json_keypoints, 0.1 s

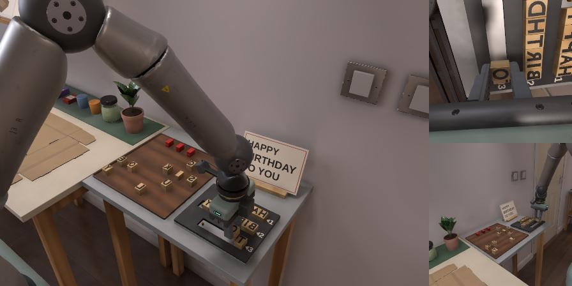R 474 -220 55, 8 0 -100, 100 -1 8, 25. Base. Camera 15 -483 645, 68 48 -56, 58 -81 2
{"arm": {"points": [464.2, -219.1, 174.4, 451.5, -219.4, 53.0, 496.3, -219.7, 56.6]}, "base": [0.0, 0.0, 0.000]}

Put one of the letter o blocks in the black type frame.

{"arm": {"points": [463.4, -220.2, 160.4, 463.0, -220.5, 40.0, 482.9, -220.7, 41.6]}, "base": [0.0, -0.2, 0.000]}
